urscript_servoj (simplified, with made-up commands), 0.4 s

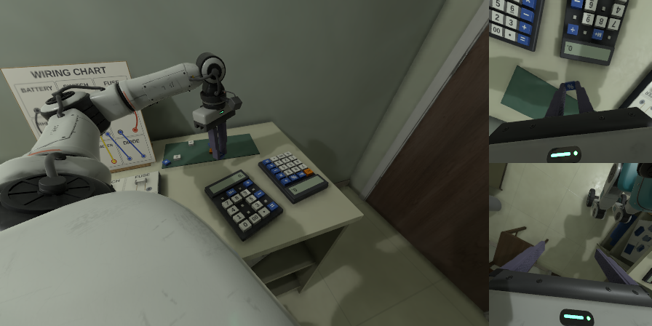R joints 12 128 16 99 -46 108 -162, 300 -410 325, 0 0 -100, 0 100 0, 128. L joints 63 85 -51 103 -90 102 -59, 383 482 75, 0 1 -100, -97 -24 -1, 24. Torso joints 257. Base. Head 49 40. Camera 126 64 436, 51 57 -64, 75 -66 0
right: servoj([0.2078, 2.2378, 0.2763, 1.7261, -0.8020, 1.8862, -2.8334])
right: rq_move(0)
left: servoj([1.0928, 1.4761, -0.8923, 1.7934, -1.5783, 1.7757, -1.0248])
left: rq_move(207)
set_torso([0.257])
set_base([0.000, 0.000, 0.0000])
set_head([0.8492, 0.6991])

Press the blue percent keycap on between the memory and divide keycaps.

right: servoj([0.2078, 2.2370, 0.2760, 1.7270, -0.8023, 1.8850, -2.8330])
left: servoj([1.1713, 1.4013, -0.9808, 2.0484, -1.5400, 1.7725, -0.9238])
left: rq_move(255)
set_base([0.000, 0.000, -0.0003])
